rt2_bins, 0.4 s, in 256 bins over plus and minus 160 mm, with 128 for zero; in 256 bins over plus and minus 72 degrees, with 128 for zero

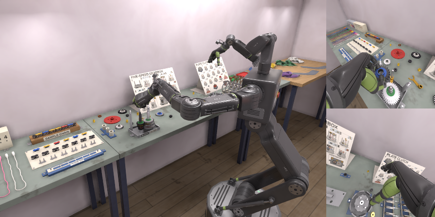R 457 -431 324, 9 15 -98, 86 -51 0, 96, tips 15 -12 123, 21 106 124, 4 106 125, -13 107 122, -28 104 102. L 649 304 188, 32 -37 -87, -76 -65 -1, 10, tips 17 -29 106, 18 -64 108, 6 -45 63, -10 -43 56, -22 -42 51. Base. Camera -148 1351 769, 47 -78 -42, -86 -52 -1

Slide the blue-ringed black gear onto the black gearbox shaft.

0 128 128 128 128 128 128 0 128 128 128 128 128 128 128 128 128 128 128 128 128 128 128 129 140 120 128 128 128 255 128 128 128 128 128 128 128 128 128 128 128 128 128 128 128 128 128 128
